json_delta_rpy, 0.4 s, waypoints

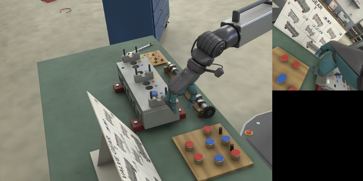R 807 320 151, 1 -1 -100, 100 -1 1, 41, tips 15 20 122, 23 75 123, 6 76 123, -9 31 78, -18 32 70. Base. Camera 1156 1193 850, -19 -82 -55, -95 29 -12

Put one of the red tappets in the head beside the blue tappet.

{"arm": {"position": {"x": -7.0, "y": 37.9, "z": -102.8}, "rotation": {"roll": 0.5, "pitch": 0.4, "yaw": 0.3}, "thumb": {"thumb_x": 0.1, "thumb_y": -0.1, "thumb_z": 0.0}, "middle": {"middle_x": 0.0, "middle_y": 0.1, "middle_z": 0.0}, "ring": {"ring_x": -0.3, "ring_y": -0.2, "ring_z": -1.1}, "little": {"little_x": 0.3, "little_y": -0.4, "little_z": -0.1}}}
